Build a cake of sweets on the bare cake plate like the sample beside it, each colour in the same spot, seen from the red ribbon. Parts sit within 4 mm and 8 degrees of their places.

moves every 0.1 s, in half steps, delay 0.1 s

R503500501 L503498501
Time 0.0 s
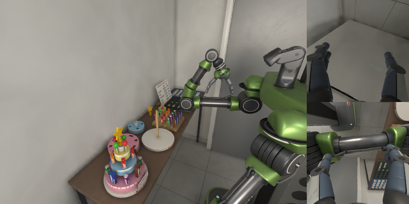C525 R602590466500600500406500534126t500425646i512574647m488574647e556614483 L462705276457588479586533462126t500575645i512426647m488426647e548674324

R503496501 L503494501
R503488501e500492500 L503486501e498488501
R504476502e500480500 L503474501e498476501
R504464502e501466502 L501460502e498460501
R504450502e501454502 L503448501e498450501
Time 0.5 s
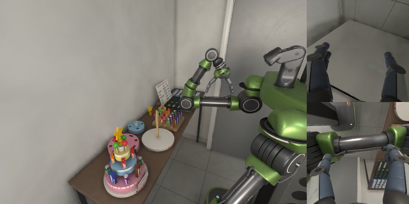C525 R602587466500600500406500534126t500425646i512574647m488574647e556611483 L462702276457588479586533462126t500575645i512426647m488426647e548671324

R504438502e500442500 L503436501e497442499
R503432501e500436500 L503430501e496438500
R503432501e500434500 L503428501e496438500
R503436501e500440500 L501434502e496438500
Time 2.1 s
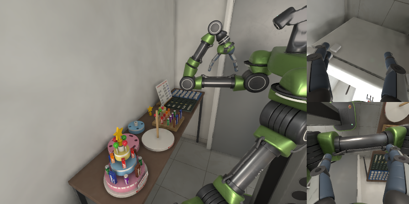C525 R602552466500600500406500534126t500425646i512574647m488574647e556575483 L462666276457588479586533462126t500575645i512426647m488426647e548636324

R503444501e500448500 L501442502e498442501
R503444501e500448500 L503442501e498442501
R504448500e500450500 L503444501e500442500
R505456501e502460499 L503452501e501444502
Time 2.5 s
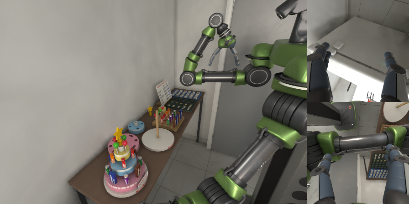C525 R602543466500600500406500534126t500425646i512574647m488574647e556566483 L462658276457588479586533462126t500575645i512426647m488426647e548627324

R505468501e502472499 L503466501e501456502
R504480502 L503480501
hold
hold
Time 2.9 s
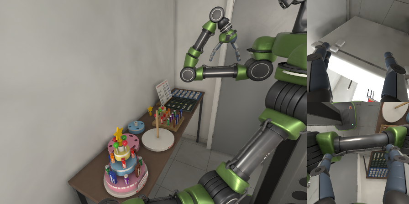C525 R602538466500600500406500534126t500425646i512574647m488574647e556562483 L462653276457588479587533463126t500575645i512426647m488426647e548622324

hold
hold
hold
R504496502 L503492501
R504490502e500494500 L503486501e498488501
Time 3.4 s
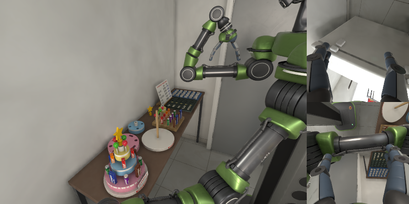C525 R602538466500600500406500534126t500425646i512574647m488574647e556562483 L462653276457588479587533462126t500575645i512426647m488426647e548622324

R503478501e500482500 L503474501e498476501
R503464501e500468500 L503460501e498462501
R504450500e500454500 L504448502e498452501
R505438501e500442500 L504436502e496444500
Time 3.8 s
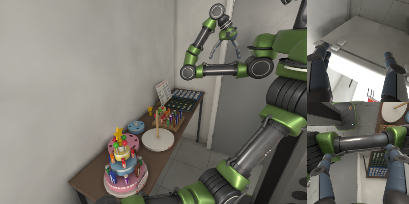C525 R602534466500600500406500534126t500425646i512574647m488574647e556557483 L462648275457588479586533462126t500575645i512426647m488426647e548617324

R505432501e500436500 L504430502e496440500
R504436502e500440500 L503432501e496438500
R504440502e500444500 L503438501e497438499
R504438502e500442500 L501436502e497438499
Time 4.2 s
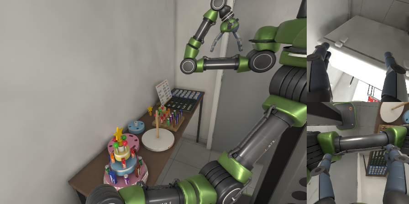C525 R602522466500600500406500534126t500425646i512574647m488574647e556547483 L462637276457588479586533462126t500575645i512426647m488426647e548608324

R504442502e500446500 L501440502e498440501
R504440502e500444500 L503438501e498440501
R503444501e500448500 L503442501e498440501
R503442501e500446500 L503440501e498440501
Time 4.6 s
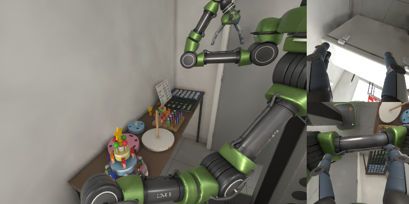C525 R602513466500600500406500534126t500425646i512574647m488574647e556538483 L462627275457588479586533462126t500575645i512426647m488426647e548599324

R503442501e500446500 L503440501e498440501
R504440502e500444500 L504438502e498440501
R504440502e500444500 L504438502e498440501
R505442501e500446500 L504438502e498440501
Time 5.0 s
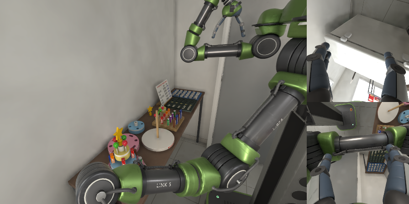C525 R602505466500600500406500534126t500425646i512574647m488574647e556529483 L462619276457588479586533462126t500575645i512426647m488426647e548590324

R505444501e500448500 L503440501e498440501
R505444501e500448500 L503440501e498440501
R504442502e500446500 L503440501e497440499
R504442502e500446500 L503440501e498440501
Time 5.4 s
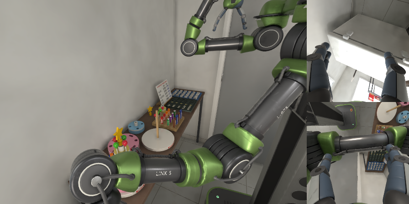C525 R602496466500600500406500534126t500425646i512574647m488574647e556520483 L462610276457588479586533462126t500575645i512426647m488426647e548581324

R504444502e500448500 L503442501e498440501
R504448502e502452499 L503446501e498442501
R504458502e502462499 L504456502e501446502
R504470502 L504468502e501460502
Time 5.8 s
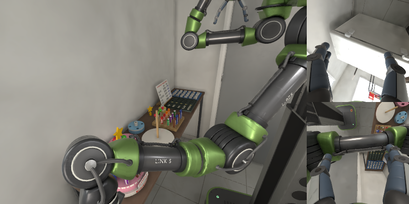C525 R602488466500600500406500534126t500425646i512574647m488574647e556512483 L462602275457588479586533462126t500575645i512426647m488426647e548572324

hold
hold
hold
hold
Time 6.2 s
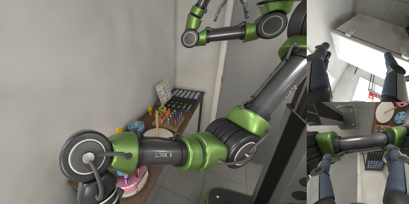C525 R602486466500600500406500534126t500425646i512574647m488574647e556510483 L462601276457588479587533462126t500575645i512426647m488426647e549569324

B502500500
B508498500
B517496500
B527494500
R493502509 B536492500
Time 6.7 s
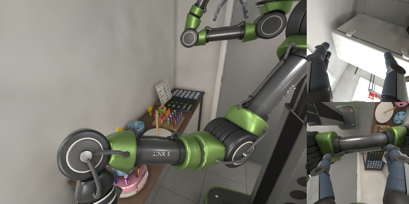C525 R598486469500600500406500534126t500425646i512574647m488574647e551510486 L458600278457588479586534463126t500575645i512426647m488426647e543569328

B543490500
B548489500
B549489501
B548490501
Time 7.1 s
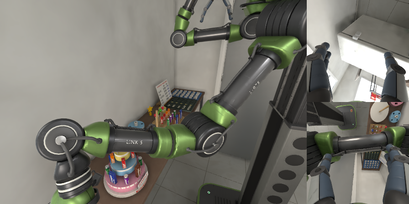C525 R581486479500600500406500534126t500425646i512574647m488574647e534510497 L441601289457588479587533462126t500575645i512426647m488426647e526569338

B544491500
B538492500
B530493500
B521495500
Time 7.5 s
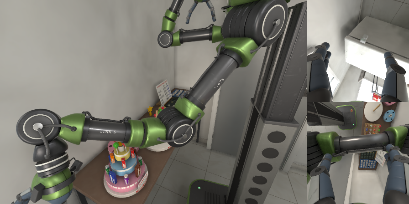C525 R566486488500600500406500533126t500425646i512574647m488574647e519509505 L426601298457588479587533463126t500575645i512426647m488426647e512570347

B511498500
hold
hold
hold
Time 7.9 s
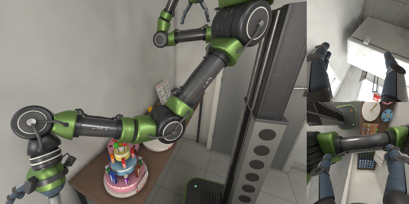C525 R563486491500600500406500533126t500425646i512574647m488574647e517509507 L423600300457588479587533463126t500575645i512426647m488426647e510570348

hold
hold
hold
hold
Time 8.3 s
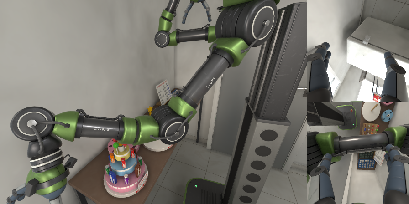C525 R563486490500600500406500533126t500425646i512574647m488574647e517510507 L423601300457588479587533463126t500575645i512426647m488426647e510569348

hold
hold
hold
hold
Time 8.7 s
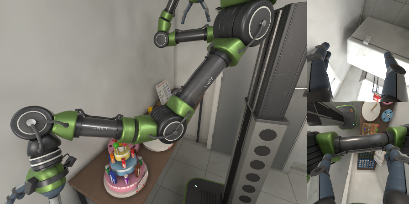C525 R563486490500600500406500533126t500425646i512574647m488574647e517510507 L423600300457588479587533463126t500575645i512426647m488426647e510569348

hold
hold
R503504505497508499500t500505500i500495500m500495500 L500502519498508501500t500495500i500505500m500505500
R504510507493516500500t500512500i500488500m500488500 L498506536496516500500t500488500i500512500m500512500
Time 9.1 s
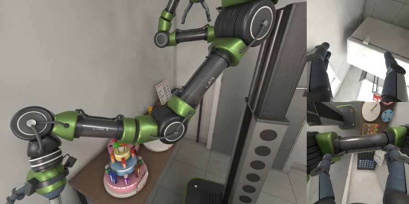C525 R563486490500600500406500534126t500425646i512574647m488574647e517510507 L423600300457588479587533463126t500575645i512426647m488426647e510570348

R506516510487528498500 L497510565494530501500t500488500i500512500m500512500
R507522516485538498500t500511499i500490499m500490499 L495510589493540500500t500489500i500511500m500511500
R505526520482544497500t500507501i500495501m500495501 L496508614492546498500t500489500i500511500m500511500
R503528521480548498500t500502500i500498500m500498500 L496508630491550496500t500489500i500511500m500511500
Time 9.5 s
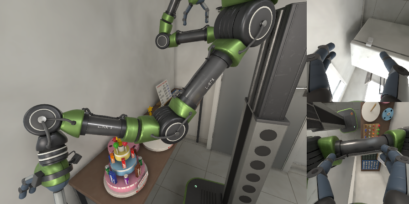C525 R563489491501600494412504547104t500439646i512560647m488560647e523515518 L422602309454587483580532449103t500561646i512440647m488440647e513574354

R499530522480550498500t500508501i500493501m500493501 L500504642492550495500t500489500i500511500m500511500
R499530522480550498500t500519501i500485501m500485501 L502500648494550494500t500489500i500511500m500511500
R497530523480550498500t500502500i500499500m500499500 L505498650496550493500t500489500i500511500m500511500
R495530524480550498500t500493499i500505499m500505499 L508498654496550493500t500489500i500511500m500511500
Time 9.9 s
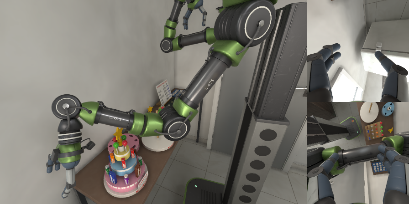C525 R562493494500599483427511568082t500451647i512550648m488550648e533524531 L421603331453588492564527428077t500548646i512454647m488454647e517578363

R494530525482550497500 L508496654496550493500t500489500i500512500m500512500
R493532527482550497500t500494499 L509498653495550496500t500488500i500512500m500512500
R491532528482550497500 L509496653495550496500t500497499i500502499m500502499
R491534528482550497500 L512498653493550497500t500486497i500510498m500510498
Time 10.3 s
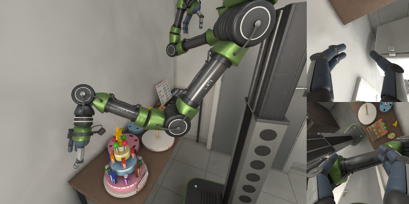C525 R561498498496596474448520583099t500441646i512558647m488558647e545533540 L422603356455589502543523413050t500534646i512467647m488467647e520581372

R491534528483550494500 L514500652493550497500t500498500i500502500m500502500
R491534528483550494500 L515502651493550500500t500487497i500510498m500510498
R491532528483552494500 L518510648494552501500t500501501i500501501m500501501
R490532529483552494500 L522520643492552502500t500492498i500506499m500506499
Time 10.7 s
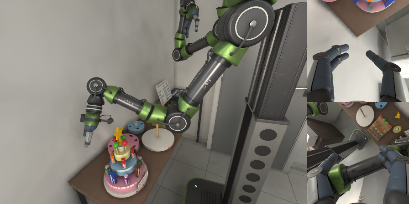C525 R559504503491594466473530591100t500441646i512558647m488558647e557543544 L424603380458590510518519404035t500525644i512473646m488473646e524582379

R490532529484550493500 L528530633494552506500t500505502i500498501m500498501
R489534528483550491500 L530540624493552509500t500504501
R490534527483550491500 L534550612495552512500
R490534527483550491500 L537558606495552515500
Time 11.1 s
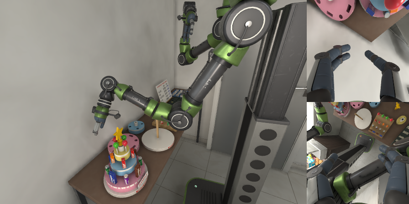C525 R557509508485591461500539592100t500441646i512558647m488558647e568552544 L427608401460590518490515402038t500528645i512473646m488473646e530585384

R491534528483550491500 L540562599496550516500
R490534529483550491500 L543566596496550516500
R490536529483550491500 L543566593497550518500
R490536529485550490500 L543568593498550520500
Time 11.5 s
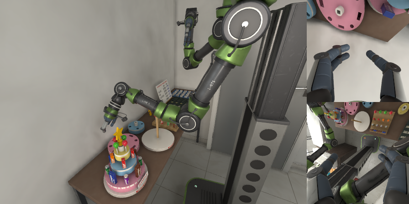C525 R555515513477588457529548583100t500441646i512558647m488558647e577560542 L434619419458587527460509409040t500529645i512472646m488472646e541589384

R491536531484550489500 L542566591499548522500
R491536531484550489500 L541562585498546520500
R491538531481550488500 L537556571499540517500
R492538533481550488500 L533552555501532513500
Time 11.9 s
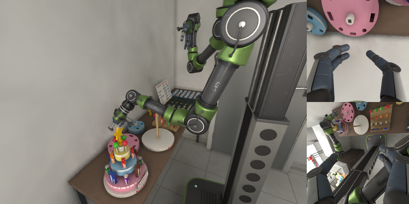C525 R553520518472586456550552569100t500441646i512558647m488558647e584567538 L439628432457583535440503420040t500529645i512472646m488472646e549591383

R492538533482548485500 L521550536501522509500
R492538533482548485500 L514548520
R492540533482548485500 L507534508502506503500
R490540534482548485500 L503520501
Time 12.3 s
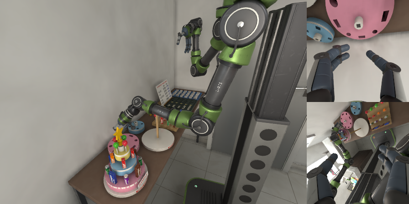C525 R551526523467583455570553548100t500441646i512558647m488558647e589572533 L443636438458581540431500428040t500529645i512472646m488472646e551592382

R493542535482548485500
R493540535481546483500
R494542536481546483500 L501500497500500500500
R494542536481546483500
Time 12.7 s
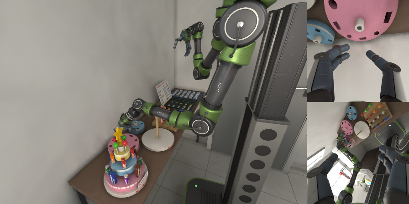C525 R549534530462581456584550520100t500441646i512558647m488558647e593577528 L443638439458581541430500428040t500529645i512472646m488472646e552592382

R494544536480548482500 L501498497
R495544535480548482500
R495544535480546482500
R498544536480546482500
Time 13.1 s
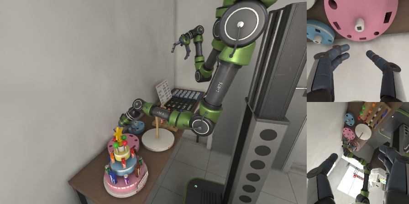C525 R548541536459580456591542492100t500441646i512558647m488558647e595581522 L443637439458581541430500428040t500529645i512472646m488472646e552592382

R498544536480546482500
R498544536480546482500
R498544536479544480500
R498544536479544480500
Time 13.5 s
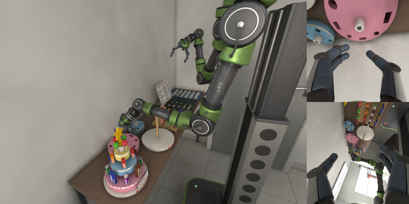C525 R547547542457579457590532469100t500441646i512558647m488558647e596583518 L443637439458581541430500428040t500529645i512472646m488472646e552592382

R498546536479544480500
R497544534480542482500
R498532524485532486500
hold
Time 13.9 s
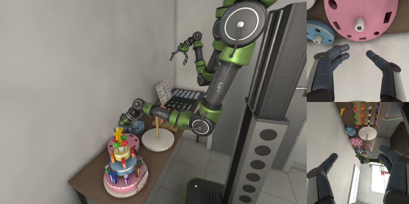C525 R547554548455579458582517446100t500441646i512558647m488558647e597585515 L443637439458581541430500428040t500529645i512472646m488472646e552592382

R502506503498508497500
R502500499
hold
hold
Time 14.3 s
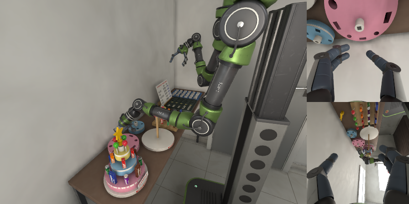C525 R546556549455579459579514441100t500441646i512558647m488558647e597585514 L443637439458581541430500428040t500529645i512472646m488472646e552592382

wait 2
R503496493 L501498495
hold
R503496493
L502498496
hold
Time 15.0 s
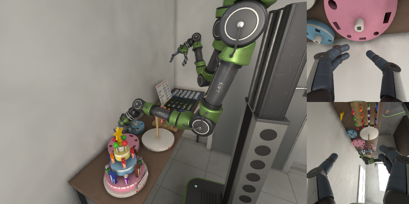C525 R547556549455579459579514441100t500441646i512558647m488558647e597585514 L443637438458581541430500428040t500529645i512472646m488472646e552592382

hold
R501512509492514495500
R498526520487526489500
R499536526483534487500
R499540526485532486500
